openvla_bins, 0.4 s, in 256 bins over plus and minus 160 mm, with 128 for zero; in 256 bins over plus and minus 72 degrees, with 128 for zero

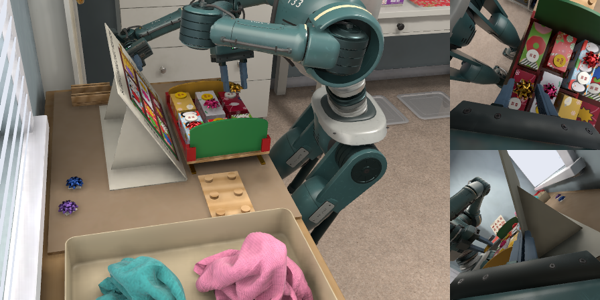R -261 -244 1552, 26 56 -79, -85 51 9, 3. L 29 -178 1457, 11 96 26, -92 20 -35, 43. Base. Camera 817, 4 -82 -56

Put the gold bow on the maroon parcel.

128 128 128 128 128 128 0 129 131 134 128 126 127 85 128 128 128
